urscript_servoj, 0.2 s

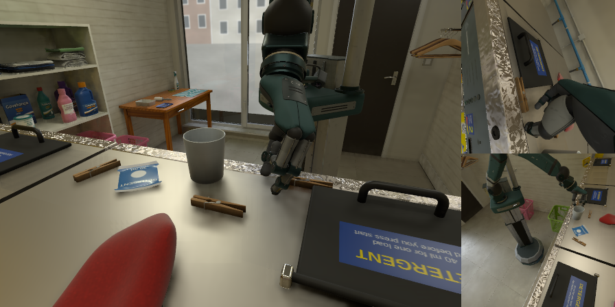R joints -53 36 88 15 -28, 460 533 1305, 30 -8 -95, 25 97 0, 19, tips 15 23 124, 15 71 126, 6 44 74. Torso joints 937. Camera 637 801 1489, -35 -84 -42, -92 40 -2
servoj([-0.9301, 0.6204, 1.5439, 0.2682, -0.4965])
rq_move(204)
set_thumb([0.015, 0.023, 0.124])
set_index([0.015, 0.071, 0.126])
set_middle([0.006, 0.044, 0.074])
set_torso([0.937])

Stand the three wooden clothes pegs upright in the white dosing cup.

servoj([-0.9273, 0.5942, 1.5900, 0.1993, -0.4420])
rq_move(252)
set_thumb([0.016, 0.039, 0.121])
set_index([0.017, 0.054, 0.121])
set_middle([0.006, 0.044, 0.072])
